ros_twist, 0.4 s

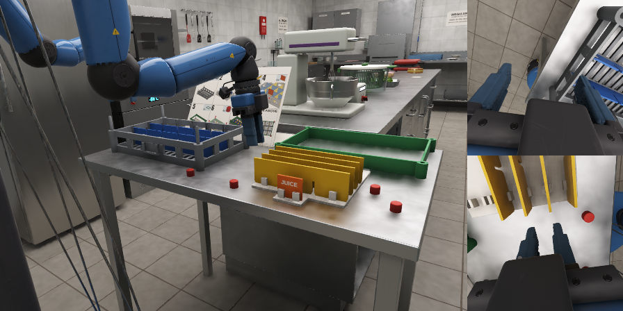R 346 -414 104, -4 -15 -99, -97 25 0, 24. L 600 199 171, 0 0 -100, 0 -100 0, 94. Base. Camera -433 -648 327, 89 34 -31, 34 -94 -5

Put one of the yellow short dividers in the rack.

right_twist: {linear: {x: -0.144, y: -0.217, z: -0.012}, angular: {x: -0.09, y: 0.02, z: 0.00}}
right_gripper: {position: 0.024}
left_twist: {linear: {x: 0.000, y: 0.000, z: 0.000}, angular: {x: 0.00, y: 0.00, z: 0.00}}
left_gripper: {position: 0.094}
cmd_vel: {linear: {x: 0.000, y: 0.000}, angular: {z: 0.000}}
